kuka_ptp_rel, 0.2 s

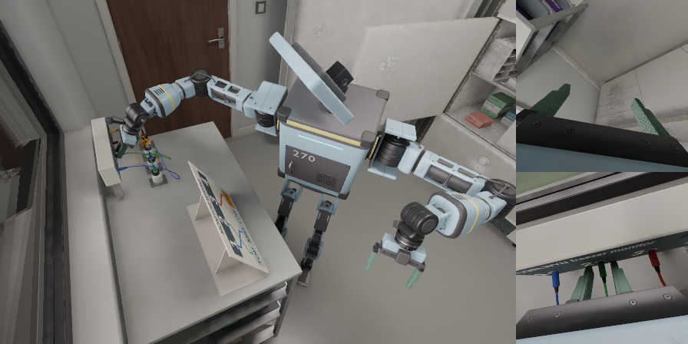R joints 82 102 -77 81 -98 48 26, 359 -799 148, 44 -37 -81, -65 -76 0, 32. L joints 119 75 -96 127 -102 78 -126, 441 339 199, 42 -1 -91, 1 100 -1, 110. Torso joints 487. Base. Camera 962 98 1031, -64 -25 -73, -42 91 5

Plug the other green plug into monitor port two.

R: PTP_REL {A1 3.95, A2 2.14, A3 -0.72, A4 3.19, A5 -1.21, A6 3.26, A7 0.52}
L: PTP_REL {A1 -0.16, A2 -0.03, A3 -0.11, A4 -0.06, A5 -0.09, A6 -0.11, A7 0.00}
